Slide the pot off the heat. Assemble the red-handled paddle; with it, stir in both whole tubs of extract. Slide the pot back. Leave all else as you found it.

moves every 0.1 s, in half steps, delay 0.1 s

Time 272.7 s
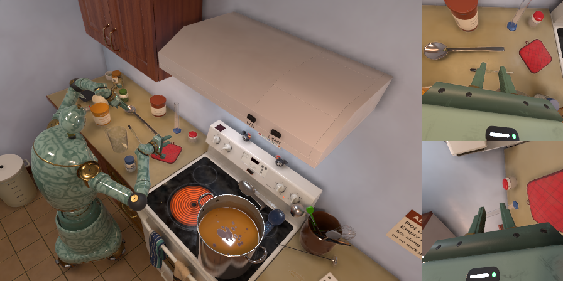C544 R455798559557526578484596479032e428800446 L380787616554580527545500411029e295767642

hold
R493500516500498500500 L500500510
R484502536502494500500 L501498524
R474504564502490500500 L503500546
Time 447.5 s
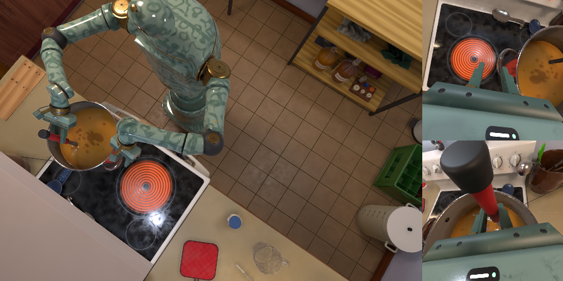C581 R348758295471559424407500535025e335747402 L411761268464582455422500562036e502726282

R556498590
R576500568
R592500544
R600498506
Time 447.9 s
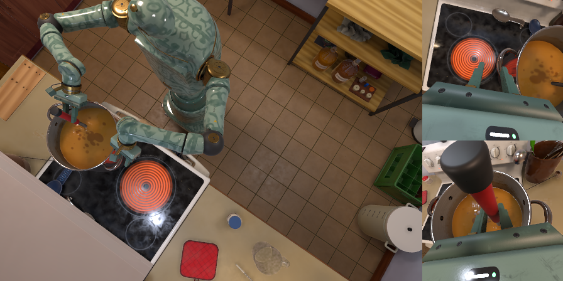C581 R361758313471559425407500536025e334743408 L411761268464582455422500562036e502726282

R600498470
R580498436
R550498412
R520498402
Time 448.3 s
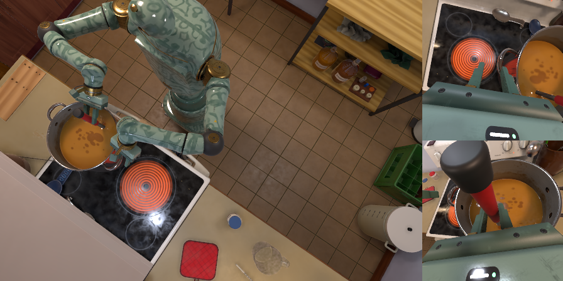C581 R380758304471560425407500536025e343739388 L411761268464582455422500562036e502726282

R492498402
R464496408
R442498416
R418498436
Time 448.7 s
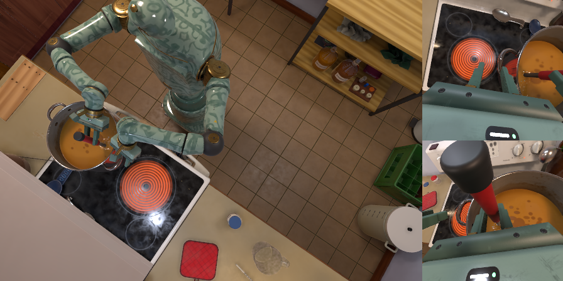C581 R377758282471560425407500536025e349742378 L411761268464582455422500562036e502726282

R402498466
R400496508
R410496546
R436496580
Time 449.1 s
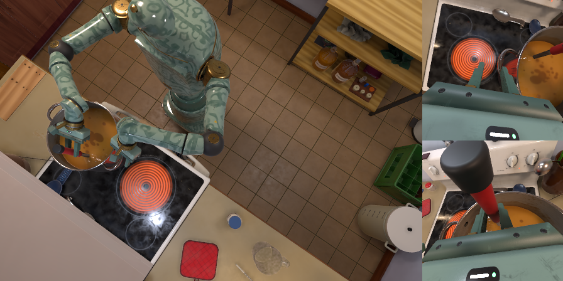C581 R357758277472560425407500536025e344745385 L411761268464582455422500562036e502726282

R468498598
R504500602
R534498598
R562498582
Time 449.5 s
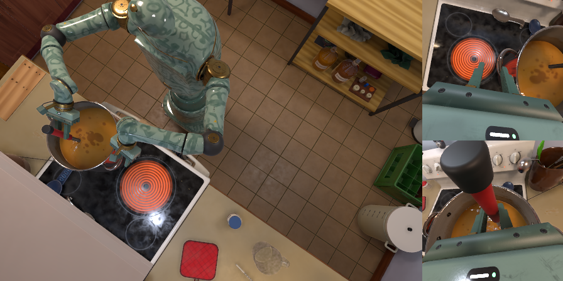C581 R352758298471559424407500535025e335746403 L411761268464582455422500562036e502726282

R584500556
R596498514
R592498472
R566500432
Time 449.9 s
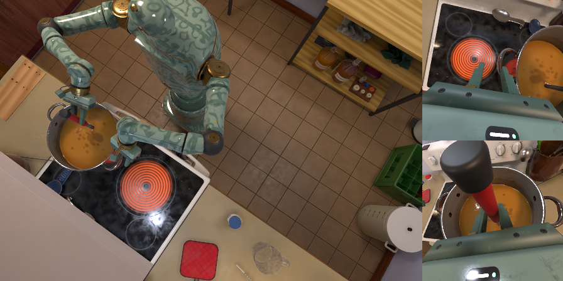C581 R370757307471559425407500536025e338741396 L411761269464582455422500562036e502726282

R532498406
R494498400
R460498408
R430498434
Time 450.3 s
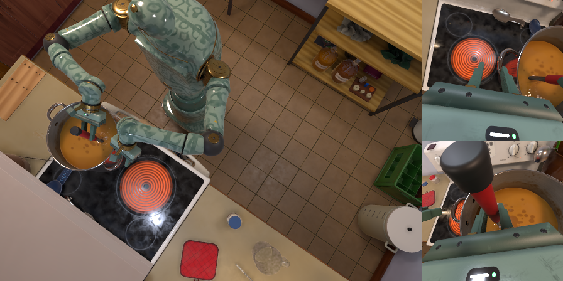C581 R375758287471560425407500536025e346742382 L411761268464582455422500562036e502726282

R410496466
R406496512
R422498556
R456496588
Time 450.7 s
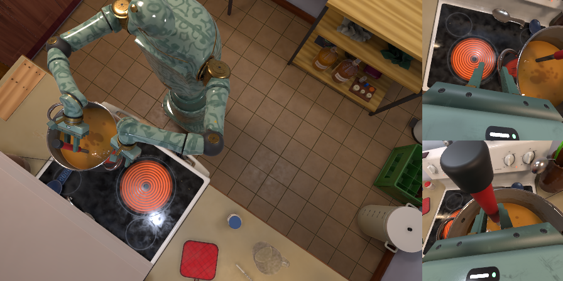C581 R355758285472559425406500535025e341746390 L411761268464582455422500562036e502726282

R492496602
R528498598
R550500584
R538500550
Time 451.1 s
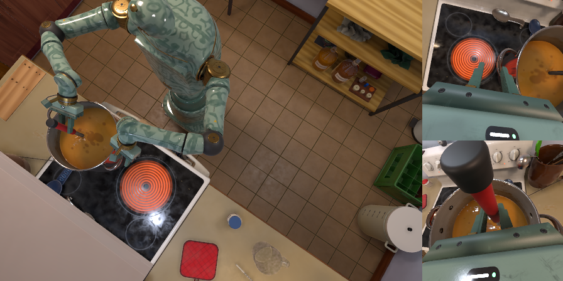C581 R357757304471559424406500535025e335745405 L411761268464582455422500562036e502726282

hold
hold
R500500500
hold
